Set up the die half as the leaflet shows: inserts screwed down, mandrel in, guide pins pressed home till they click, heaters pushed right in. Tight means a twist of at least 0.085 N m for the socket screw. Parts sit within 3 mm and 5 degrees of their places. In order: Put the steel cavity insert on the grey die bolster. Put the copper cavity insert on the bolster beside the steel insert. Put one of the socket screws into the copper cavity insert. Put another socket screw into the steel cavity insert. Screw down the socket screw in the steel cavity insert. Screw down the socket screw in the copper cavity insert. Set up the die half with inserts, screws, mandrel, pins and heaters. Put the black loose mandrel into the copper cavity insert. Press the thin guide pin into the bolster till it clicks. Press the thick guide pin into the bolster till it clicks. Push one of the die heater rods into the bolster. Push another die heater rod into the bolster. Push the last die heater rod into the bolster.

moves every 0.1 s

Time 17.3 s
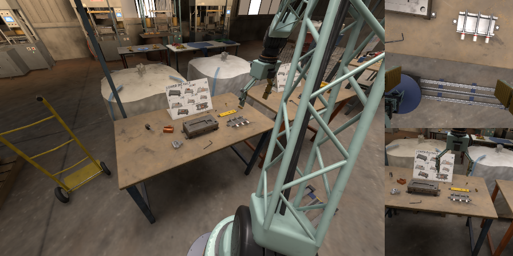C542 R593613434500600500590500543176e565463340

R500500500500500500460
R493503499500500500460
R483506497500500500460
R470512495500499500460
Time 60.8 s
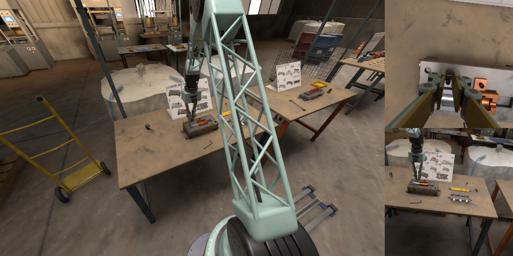C542 R496666461500600500588500548015e514497381

R497500497501457500500
R497500497500459500485
R498499498500472500500
R499500500500490500500
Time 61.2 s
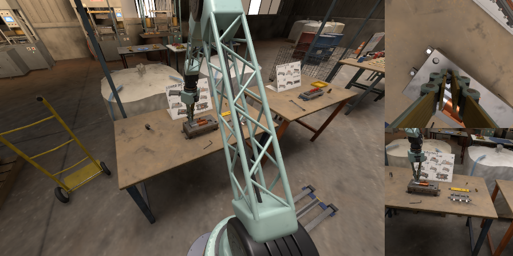C542 R495666460500600500555500584009e514496380

R500501501500513500500
R502501503500531500500
R503501503500541500500
R503501503500543500500
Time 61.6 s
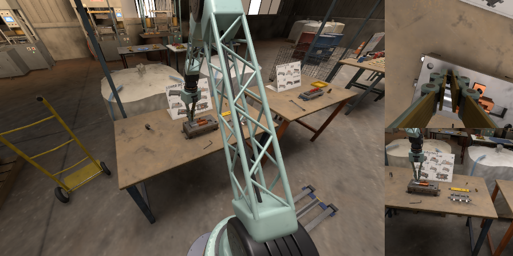C542 R496666461500600500586500551008e514496381

R503501502501543500500
R504501501501543500500
R504501501501541500510
R503501501499526499506
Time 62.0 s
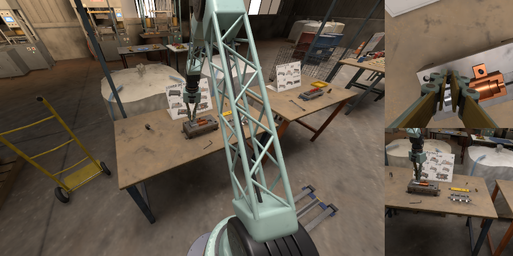C542 R497666461499600501600501495008e515496381

R501501501499507499500
R499501501500485500500
R497499499500467500500
R496499499500458500500
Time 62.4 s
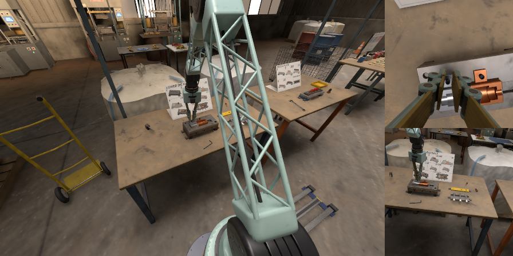C542 R497666461500600500597500522015e515497381

R496500499500457500500
R496500498500457500500
R496500497501457500500
R497500497501461500500
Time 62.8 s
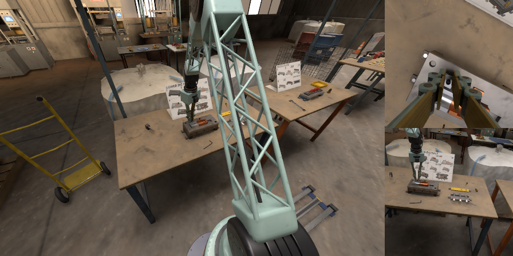C542 R495666460500600500565500576015e514496381

R499500498500477500500
hold
R500500500
R500500500500500500500
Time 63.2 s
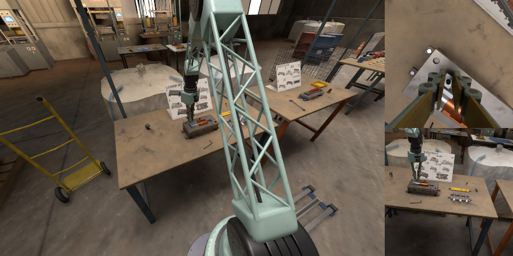C542 R495666460500600500555500584015e514496380

hold
R500500500
R500499500500501500485
hold
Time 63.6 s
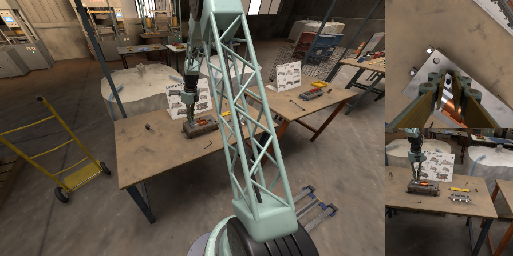C542 R495666460500600500555500583015e514496380

R500500501500505500500
R501501502500519500500
R502501502500534500500
R503501502500541500500
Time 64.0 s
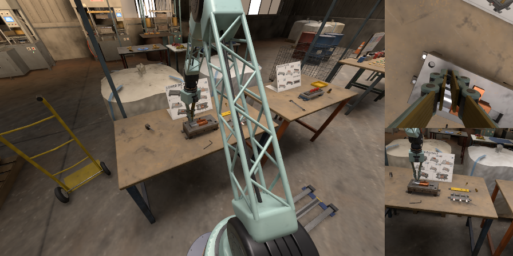C542 R496666461500600500579500561008e514496381

R504501502500543500500
R504501502500543500500
R504501501500543500500
R503501500500536500510
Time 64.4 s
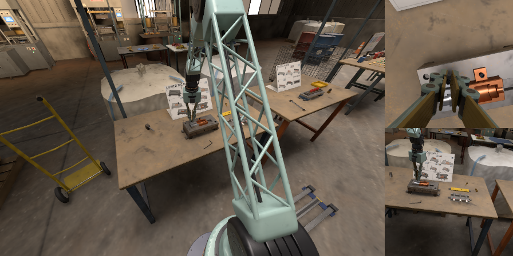C542 R497666461499600500600501502008e515497381

R502501500500521499506
R500501500500500499500
R498500500500478500500
R497499500500463500500
